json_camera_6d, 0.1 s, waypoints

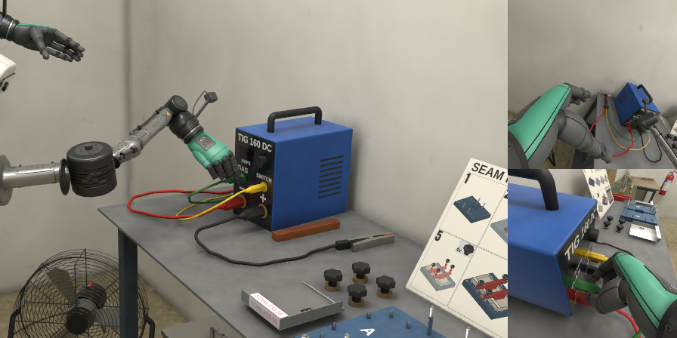R -53 21 1763, 38 75 54, 59 25 -76, 4, tips 11 35 123, 16 63 125, 6 45 62, -10 43 56, -22 42 51. L -499 -304 1850, 71 64 -30, -55 24 -80, 96, tips 15 12 123, 21 -106 124, 4 -106 125, -13 -107 122, -28 -104 102. Base. Camera 663, 4 -95 -30
{"right": {"position": [-0.053, 0.021, 1.763], "rotation": [0.710, -0.611, 0.349, 0.593, 0.252, -0.765], "gripper": 0.004, "thumb": [0.011, 0.035, 0.123], "index": [0.016, 0.063, 0.125], "middle": [0.006, 0.045, 0.062], "ring": [-0.010, 0.043, 0.056], "little": [-0.022, 0.042, 0.051]}, "left": {"position": [-0.499, -0.304, 1.850], "rotation": [0.437, -0.730, -0.525, -0.551, 0.244, -0.798], "gripper": 0.096, "thumb": [0.015, 0.012, 0.123], "index": [0.021, -0.106, 0.124], "middle": [0.004, -0.106, 0.125], "ring": [-0.013, -0.107, 0.122], "little": [-0.028, -0.104, 0.102]}, "base": [0.000, 0.000, 0.000]}

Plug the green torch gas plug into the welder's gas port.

{"right": {"position": [-0.053, 0.021, 1.764], "rotation": [0.707, -0.614, 0.349, 0.596, 0.253, -0.762], "gripper": 0.006, "thumb": [0.011, 0.032, 0.123], "index": [0.015, 0.065, 0.125], "middle": [0.006, 0.045, 0.062], "ring": [-0.010, 0.043, 0.055], "little": [-0.022, 0.042, 0.051]}, "left": {"position": [-0.499, -0.304, 1.850], "rotation": [0.437, -0.730, -0.525, -0.551, 0.244, -0.798], "gripper": 0.096, "thumb": [0.015, 0.012, 0.123], "index": [0.021, -0.106, 0.124], "middle": [0.004, -0.106, 0.125], "ring": [-0.013, -0.107, 0.122], "little": [-0.028, -0.104, 0.102]}, "base": [0.000, 0.000, 0.000]}
